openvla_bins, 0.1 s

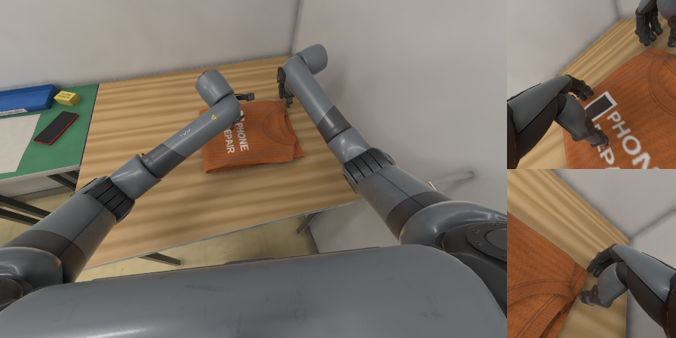R 128 -274 771, 2 57 82, -21 -80 56, 40, tips 17 18 124, 26 75 125, 6 75 125, -15 75 121. L -83 -192 702, 5 49 87, 12 86 -50, 84, tips 17 4 124, 28 -97 124, 6 -97 124, -17 -97 121. Base. Camera 564, 0 -50 -86

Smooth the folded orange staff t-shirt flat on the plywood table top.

128 128 128 128 128 128 106 128 128 128 128 128 128 128 128 128 128 128 128 130 130 132 128 128 128 223 128 128 128 128 128 128 128 128 128 128 128 128 128 128 128
